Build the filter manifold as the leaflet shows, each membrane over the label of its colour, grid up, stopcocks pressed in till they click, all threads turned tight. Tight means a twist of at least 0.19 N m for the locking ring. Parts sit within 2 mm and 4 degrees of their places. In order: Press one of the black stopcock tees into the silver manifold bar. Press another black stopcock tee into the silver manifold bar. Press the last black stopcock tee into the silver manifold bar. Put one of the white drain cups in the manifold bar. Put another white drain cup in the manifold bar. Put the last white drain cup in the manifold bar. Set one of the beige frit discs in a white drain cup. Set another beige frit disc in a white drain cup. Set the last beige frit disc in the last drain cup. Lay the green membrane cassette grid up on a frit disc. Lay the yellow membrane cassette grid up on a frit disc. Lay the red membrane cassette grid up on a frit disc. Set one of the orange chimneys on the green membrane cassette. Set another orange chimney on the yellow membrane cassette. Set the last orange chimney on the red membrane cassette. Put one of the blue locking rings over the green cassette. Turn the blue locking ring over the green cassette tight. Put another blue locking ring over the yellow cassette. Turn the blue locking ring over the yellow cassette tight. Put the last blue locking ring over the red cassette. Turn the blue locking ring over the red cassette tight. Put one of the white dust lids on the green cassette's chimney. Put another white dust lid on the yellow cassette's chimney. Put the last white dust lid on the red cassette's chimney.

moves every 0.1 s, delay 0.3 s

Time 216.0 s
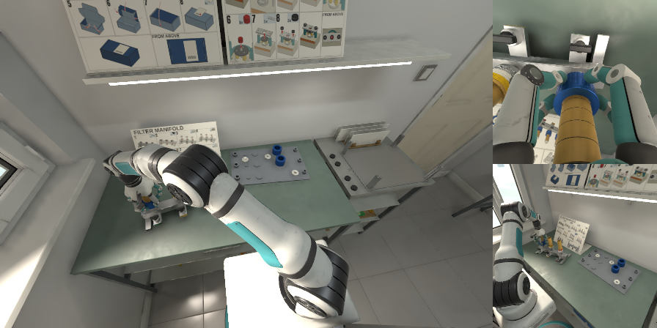C548 R400673351500600500415500553054t500468647i532490646m521529646r479530646l468491647e482568307

R502499501500553500500
R503499501500553500500
R503498501500553500500t500506498i492505497m490492496r506490496l508504497
R503498501501553500500
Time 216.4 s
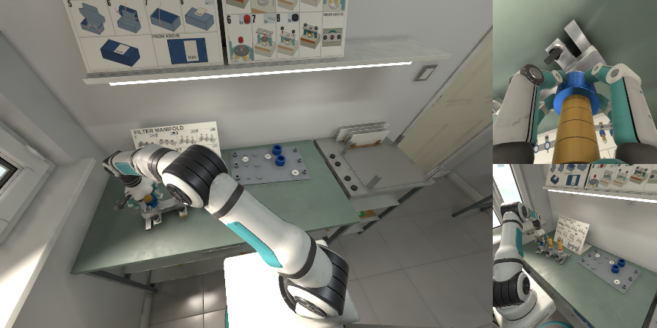C548 R400673351501600500478500598053t500468647i533489646m522529646r480529646l469490647e482568307

R504499501501553500500
R504498501501553500500
R504498501500553500500
R504498501500553500500
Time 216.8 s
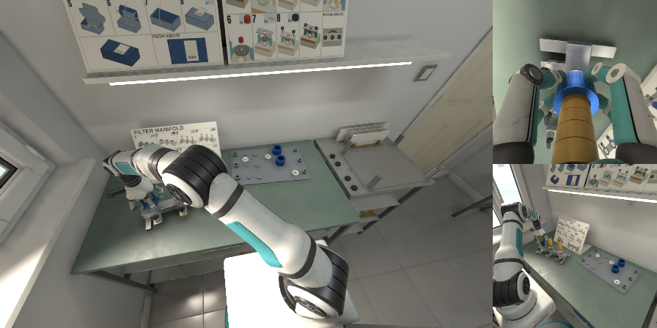C548 R400673351500600500554500584053t500467647i533489646m522528646r479528646l469490647e483569307

R504498500501553500500
R504498500501548499500
R504498500500529499500
R504498500500510499500
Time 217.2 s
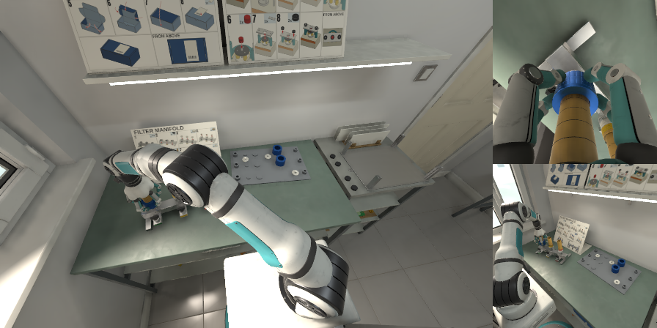C548 R400673351500600499598501521053t500466647i533488646m521528646r479528646l468489647e483568307

hold
hold
Rt500506498i495503498m494495497r505495498l507505498
Rt500502500i499501500m498499500r501498500l502501500
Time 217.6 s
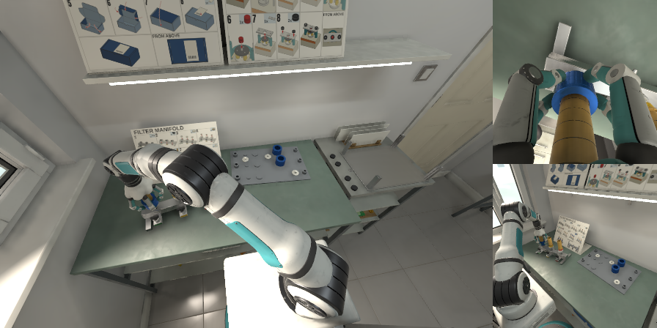C548 R400673351500600500597500475053t500466647i532489646m520528646r478527646l468488647e483568307

Rt500499500i501500500m500501500r500501500l499500500
R504499499r500501500
R503500499500500500500i501500500m501501500
Rt500500499r499501500l500501499
R502499500t500498499i503499500m503503500r498503500l497500499
Rt500494499i506499500m504505500r497505500l494499499
